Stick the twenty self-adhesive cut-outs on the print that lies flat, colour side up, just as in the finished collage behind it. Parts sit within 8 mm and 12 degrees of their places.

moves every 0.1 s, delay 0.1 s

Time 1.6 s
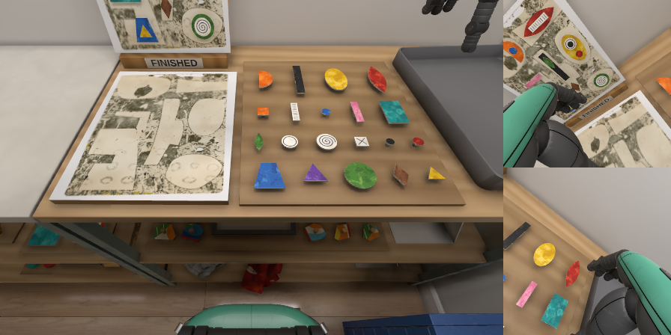C555 R574542342500600500501500600096t515488623i521606624m504606625r487607622l472604602e617541262 L466524349500600500499500400096t515512623i521394624m504394625r487393622l472396602e402516284 E500545

hold
L494499495502501499500
L486499487505503498500
L475499477508505497500
L467500469511507496500
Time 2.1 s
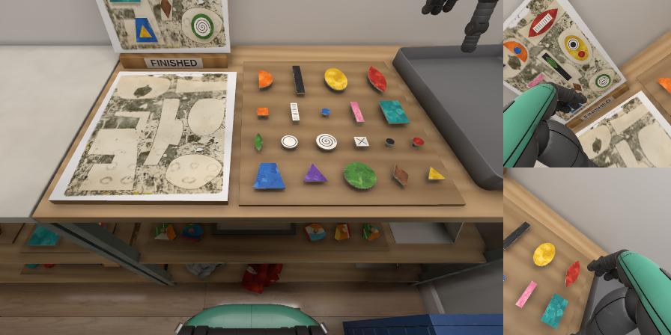C555 R574542342500600500501500600096t515488623i521606624m504606625r487607622l472604602e617541262 L462524346502600505496505400096t515512623i521394624m504394625r487393622l472396602e398518281 E500545

L462499465512508494500
L460499463513509494500
R500499499 L459499463513509494500
L459500462512509493500
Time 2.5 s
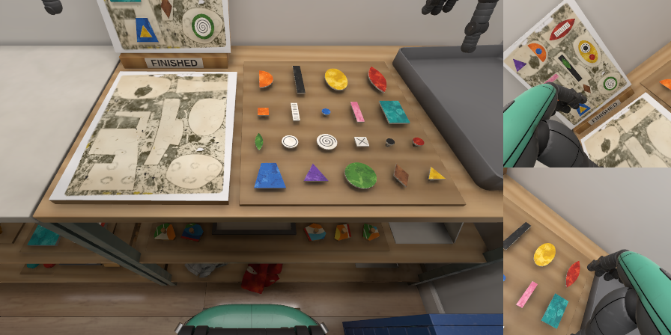C555 R574542342500600500501500600096t515488623i521606624m504606625r487607622l472604602e617541262 L447523332511597523486525404096t515512623i521394624m504394625r487393622l472396602e379525259 E500545

L459500462512509493500
L458500462512510492500e497505397
L458500463512510492500
L457499464512509491500
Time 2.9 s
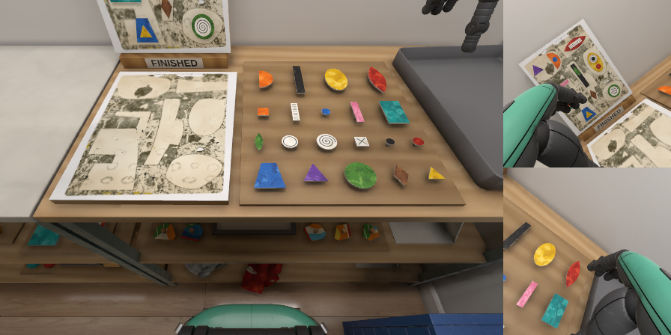C555 R574542342500600500501500600096t515488623i521606624m504606625r487607622l472604602e617541262 L430524317525589537477543413096t515512623i521394624m504394625r487393622l472396602e371528219 E500545

L459500466511508491500
L462500469510507491500
L469500474508507492500
L476501480506506494500
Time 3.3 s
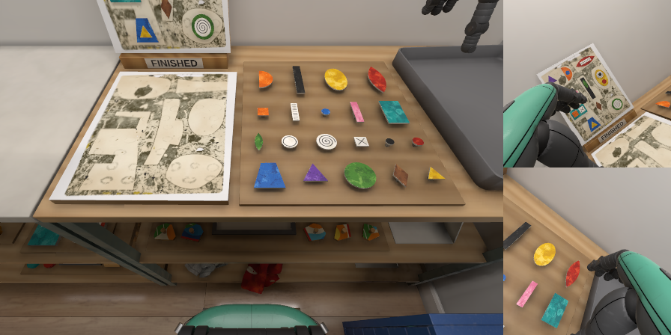C555 R574542342500600500501500600096t515488623i521606624m504606625r487607622l472604602e617541262 L414523304540578548474560424096t515512623i521394624m504394625r487393622l472396602e379538191 E500545

L485500488504504497500
hold
hold
hold
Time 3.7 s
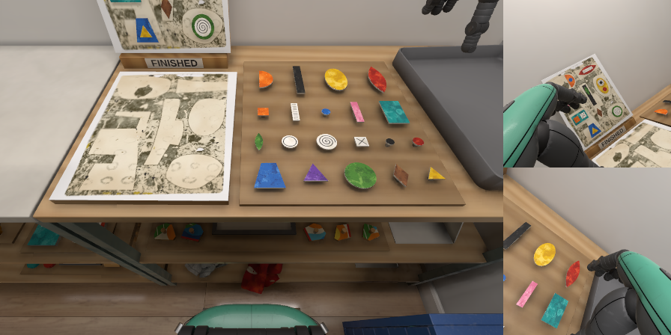C555 R574542342500600500501500600096t515488623i521606624m504606625r487607622l472604602e617541262 L409523300546574550473565428096t515512623i521394624m504394625r487393622l472396602e383545187 E500545

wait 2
R499500500500500501500
R496502500500499502500 L500500500
R493504500499498504500
R489505499498497506500
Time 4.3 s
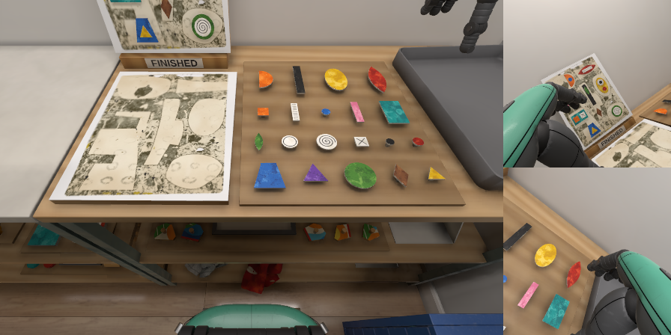C555 R574542342499600500501500600096t515488623i521606624m504606625r487607622l472604602e617541262 L409523300545574549473564428096t515512623i521394624m504394625r487393622l472396602e383545187 E500545

R484505498498496509500e502500497
R480506497497496512500e503499496
R477507496497496514500e502501496
R474507495496495517500e501502497
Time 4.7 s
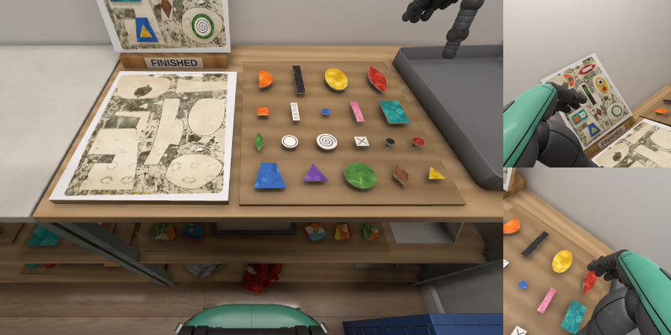C555 R567544341486599496495503600096t515488623i521606624m504606625r487607622l472604602e618541261 L409523300545574549473564428096t515512623i521394624m504394625r487393622l472396602e383545187 E500545

R471505494495495520500e502502495
R469503492493496523500e503502494
R468500491492497525500e503502494
R468497491490498527500e503503494
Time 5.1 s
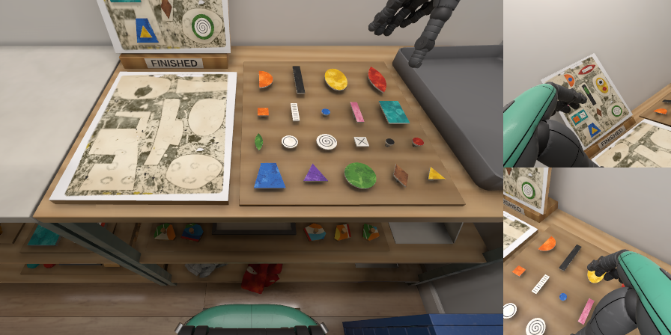C555 R553547339460591488486507599096t515488623i521606624m504606625r487607622l472604602e618543259 L409523300546574549473564428096t515512623i521394624m504394625r487393622l472396602e383545187 E500545

R468492491489500530500e503503493
R470487492487502533500e503503492
R471486491484503534500e503503493
R472487492480504534500e502503494
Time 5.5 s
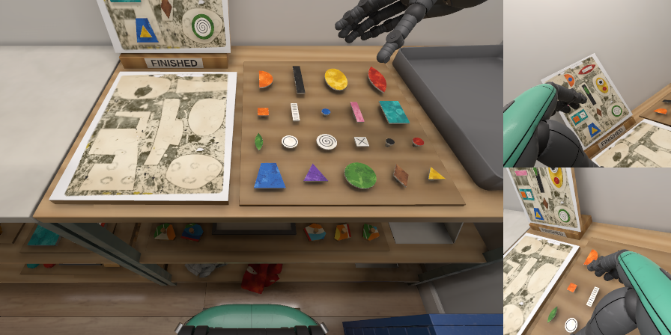C555 R539543335427563475481516597096t515488623i521606624m504606625r487607622l472604602e620544256 L409523300546574549473564428096t515512623i521394624m504394625r487393622l472396602e383545187 E500545

R475488496476505535500e502504495
R482486502473507536500e502504494
R490489509469510536500e502504494
R498492517466513536500e502503494
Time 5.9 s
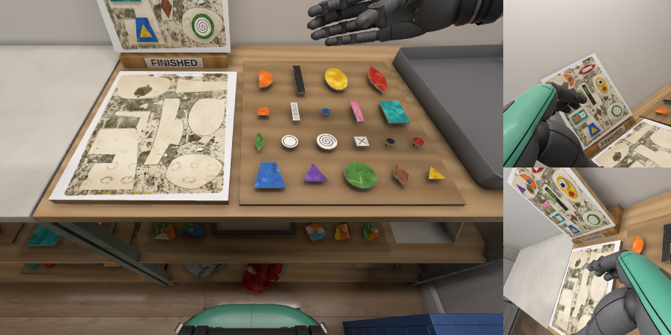C555 R527535333405510469474536590096t515488623i521606624m504606625r487607622l472604602e620545254 L409523300546574549473564428096t515512623i521394624m504394625r487393622l472396602e383545187 E500545

R505501523463515535500e502504494
R512512529460517533500e502504493
R518525533457519532500e502503493
R524540534454521530500e502503493
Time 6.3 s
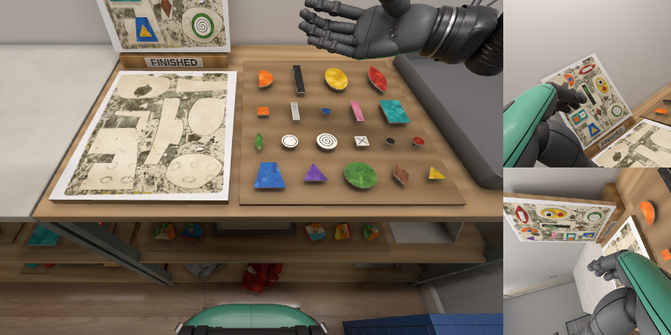C555 R529532343412452500466563569096t515488623i521606624m504606625r487607622l472604602e621547251 L409523300546574549473564428096t515512623i521394624m504394625r487393622l472396602e383545187 E500545

R528556531452522528500e502504493
R533560527452524526500e502502493
R538531528460525525500e502497496
R542492530470525525500e502492499
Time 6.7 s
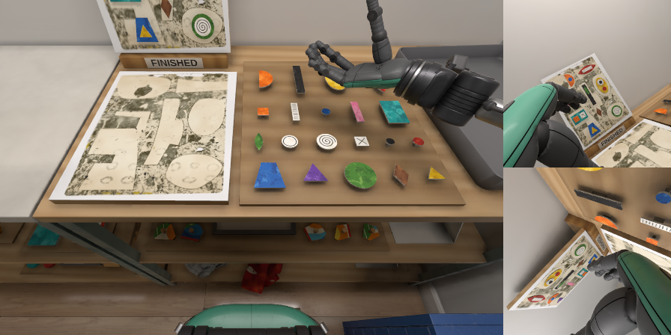C555 R542553359447443563450581532096t515488623i521606624m504606625r487607622l472604602e622548249 L409523300546574549473564428096t515512623i521394624m504394625r487393622l472396602e383545187 E500545

R541473526475524524500e502490501
R536474518475521524500e502490500
R529480509474517524500e502490500
R521484500474513523500e502491499
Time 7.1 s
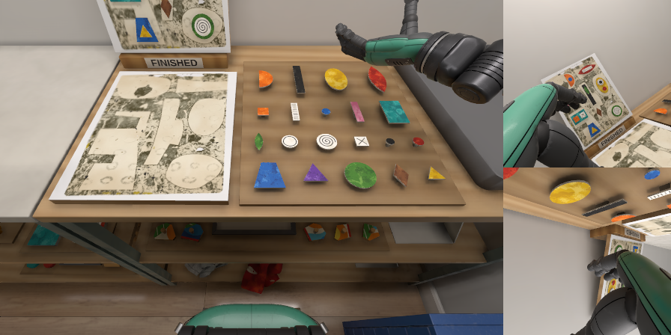C555 R561548371491465593431570520096t515488623i521606624m504606625r487607622l472604602e623545249 L409523300546574549473564428096t515512623i521394624m504394625r487393622l472396602e383545187 E500545

R513488492474510523500
R505488486474507522500
R498488481474504520500
R509504474470505517500
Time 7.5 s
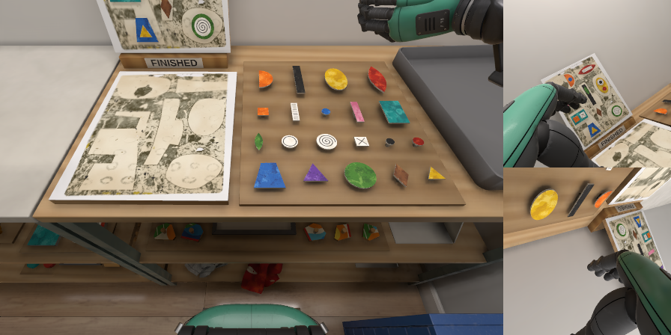C555 R568544370511497599415552511096t515488623i521606624m504606625r487607622l472604602e623541248 L409523300545574549473564428096t515512623i521394624m504394625r487393622l472396602e383545187 E500545

R535533466463510513500
R552550457459513511500
R552547449459513510500
R543534445462511510500
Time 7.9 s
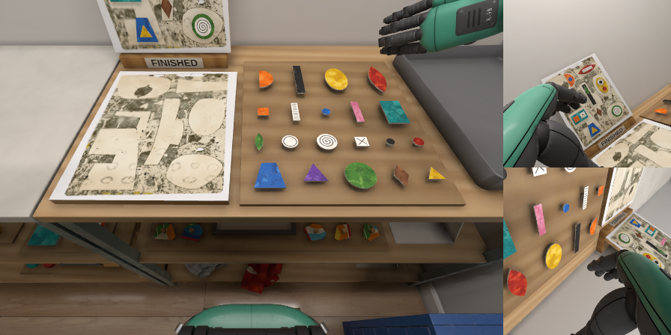C555 R579556354518553583405531501096t515488623i521606624m504606625r487607622l472604602e626536241 L409523300546574549473564428096t515512623i521394624m504394625r487393622l472396602e383545187 E500545

R533523445465509510500
R526513447468508509500
R521505450472506508500
R517500455476505508500
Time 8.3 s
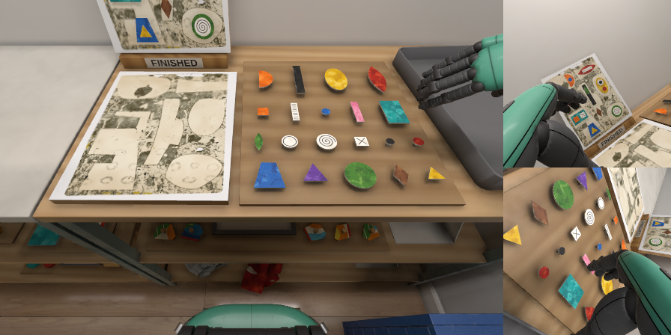C555 R593568330515588545401517501096t515488623i521606624m504606625r487607622l472604602e627531231 L409523300546574549473564428096t515512623i521394624m504394625r487393622l472396602e383545187 E500545

R513496461479503508500
R510493466482502507500
R508492472485502505500e499485492 Le499500500
R506492477488502504500e499485493
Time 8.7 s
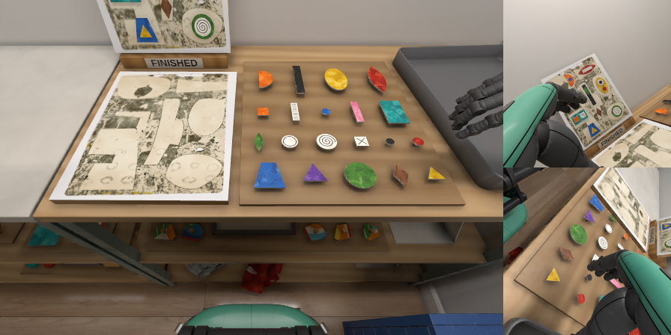C555 R598567311505599516400505502096t515488623i521606624m504606625r487607622l472604602e628527226 L409523300546574549473564428096t515512623i521394624m504394625r487393622l472396602e383545187 E500545

R504494482490501503500e499490496
R503496488493500502500e499496498
R502497494496500501500
hold
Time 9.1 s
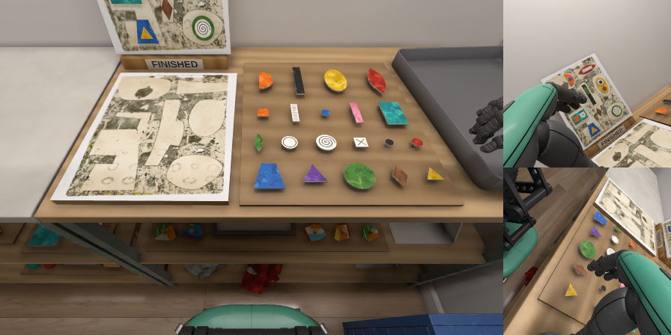C555 R600564303501600501400501503096t515488623i521606624m504606625r487607622l472604602e627523224 L409524300545574549473564428096t515512623i521394624m504394625r487393622l472396602e383546188 E500545

hold
hold
hold
hold
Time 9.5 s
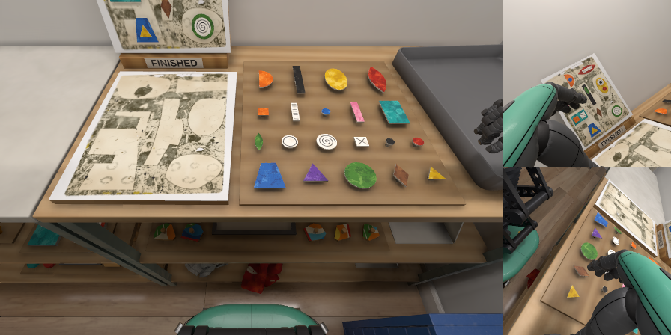C555 R600564302500600500400500503096t515488623i521606624m504606625r487607622l472604602e627522223 L409523300545574549473564428096t515512623i521394624m504394625r487393622l472396602e382546188 E500545

B500506501
R500499500 B501517502
B501530503
B502540504
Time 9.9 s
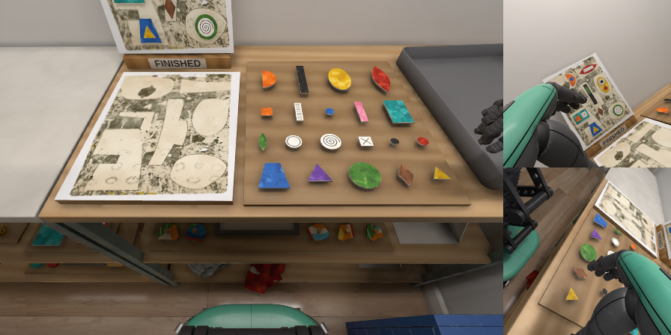C555 R600564302500600500400500503096t515488623i521606624m504606625r487607622l472604602e627522223 L409523300545574549473564428096t515512623i521394624m504394625r487393622l472396602e382546188 E500545

B502548505
L497501500500500499500 B502553505
B502555505
B502552505
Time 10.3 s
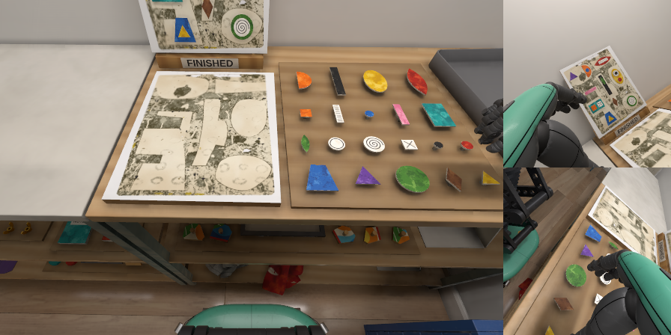C555 R600564302500600500400500503096t515488623i521606624m504606625r487607622l472604602e627522223 L409523300546574549473564428096t515512623i521394624m504394625r487393622l472396602e383546187 E500545

B502546505
B502538504
B501527502
B500514501
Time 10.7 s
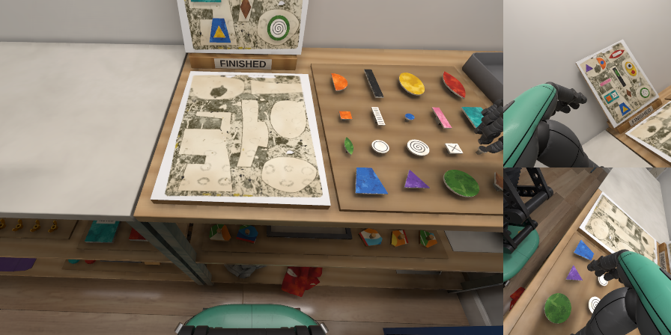C555 R600563302501600500400501503096t515488623i521606624m504606625r487607622l472604602e630522223 L410524300546574549474564428096t515512623i521394624m504394625r487393622l472396602e385546187 E500545

hold
hold
hold
hold
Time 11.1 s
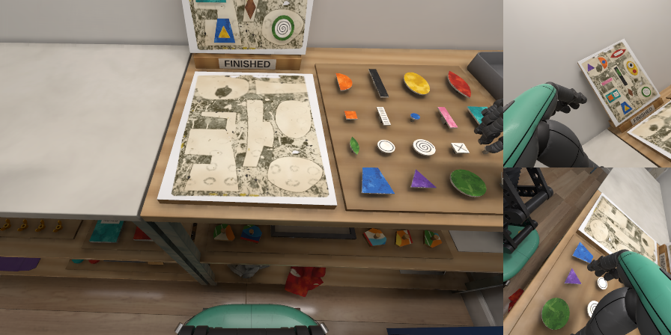C555 R600564302500600500400500503096t515488623i521606624m504606625r487607622l472604602e627522224 L409523300546574549473564428096t515512623i521394624m504394625r487393622l472396602e382546188 E500545

hold
hold
hold
hold
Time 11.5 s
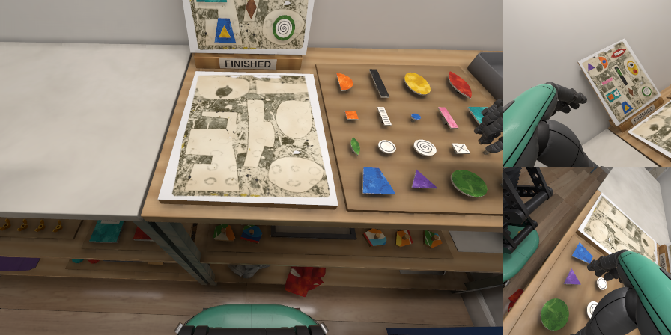C555 R600563302500600500400500503096t515488623i521606624m504606625r487607622l472604602e627522223 L409523300546574549474564428096t515512623i521394624m504394625r487393622l472396602e383546187 E500545

hold
hold
E499497
E491480
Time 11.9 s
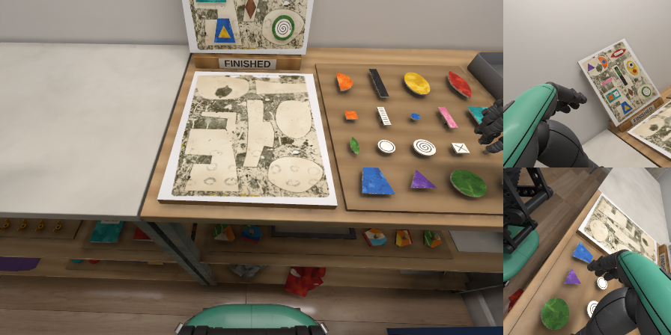C555 R600564302500600500400500503096t515488623i521606624m504606625r487607622l472604602e627522223 L409523300546574549473564428096t515512623i521394624m504394625r487393622l472396602e383546187 E500545

E478453
E468431
E466426
E475445
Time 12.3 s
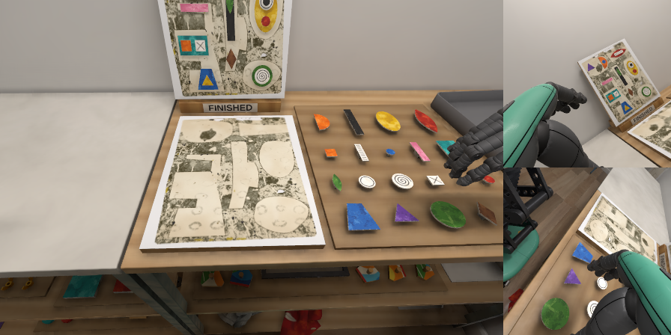C547 R595567307500600500400500496096t515488623i521606624m504606625r487607622l472604602e627525230 L405526292542574552478564427096t515512623i521394624m504394625r487393622l472396602e385549178 E496537

hold
hold
hold
hold
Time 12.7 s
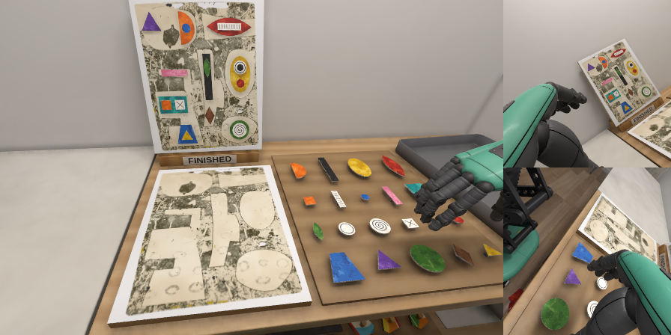C536 R588571313500600500401500488096t515488623i521606624m504606625r487607622l472604602e626530240 L400531282538574556485564425096t515512623i521394624m504394625r487393622l472396602e390553167 E491526

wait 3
Ri499500500m500496500
Ri498500500m500476497r500484501l500495503
Ri496500500m501450480r500456492l502471507
Ri495500500m502446456r502438465l507442492
Rm502467457r503454448l507442462
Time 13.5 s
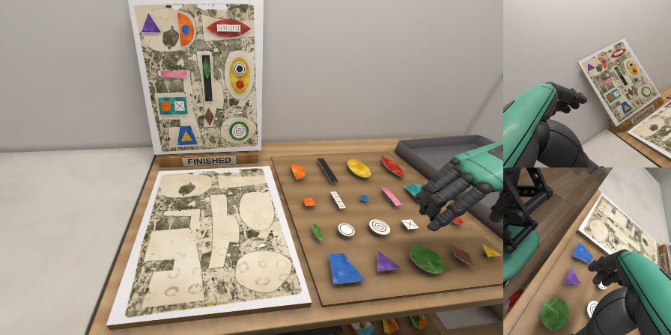C536 R588571313500600500401500488089t515488623i519606624m504578620r487586622l472594607e626530240 L400531282538574556485564425096t515512623i521394624m504394625r487393622l472396602e390553167 E491526

Rm501488475r502480457l503468453
Rl500495469
Rm500499495r500500494l500502488
Rt500501501i500498501r500500497l501501496
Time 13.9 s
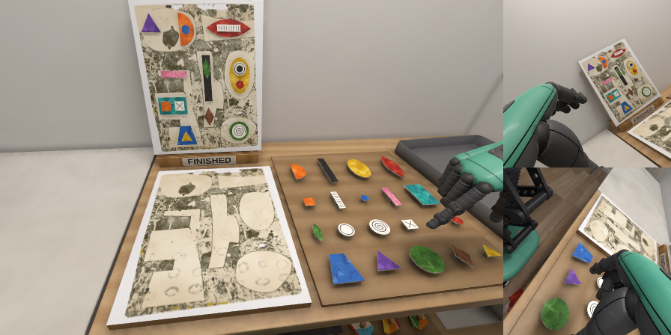C536 R588571313500600500401500488071t515488623i515604624m506544579r490540570l478538567e626530240 L400531282538574556485564425096t515512623i521394624m504394625r487393622l472396602e390553167 E491526

R500502500t500507501i500493501
R500505501t500511501i500488501
R500507501t500514501i500488500
R500509501i500496500
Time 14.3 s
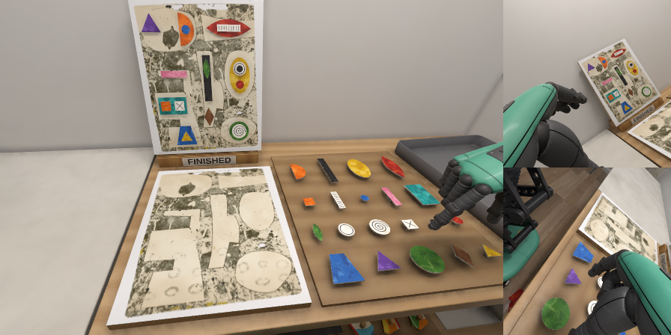C536 R588572314500600500401500488062t515493624i515596626m506544574r490540566l479539560e626530240 L400531282538574556485564425096t515512623i521394624m504394625r487393622l472396602e390553167 E491526

R500511501i500496500
R500512501t500503498
R499513501t500503501i500489500m500500499r500501499l500500499
R499515501501501500500t499500500i499500500m500499500r500501500l500499500
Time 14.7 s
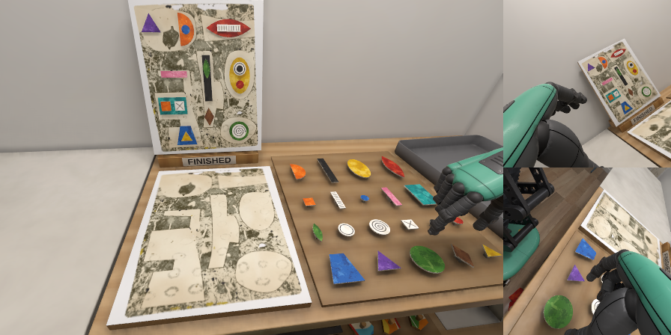C536 R588576314500600500401500488047t515504625i515588626m506544574r490540566l479539560e626530240 L400531282538574556485564425096t515512623i521394624m504394625r487393622l472396602e390553167 E491526

R500516501t500501500i500502500m500499500
R500514501t500500499m500500501
R500513500m500501500
R500512500
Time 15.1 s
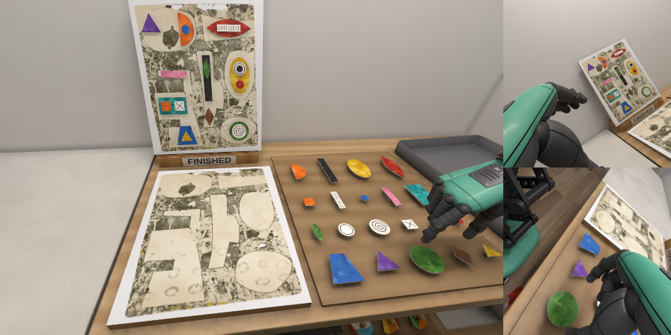C536 R587583315500600501401500488044t515506625i515587626m506543574r490541566l479539560e627530240 L400531282538574556485564425096t515512623i521394624m504394625r487393622l472396602e390553167 E491526

R500510500
R500509500
R500507500
R500505500
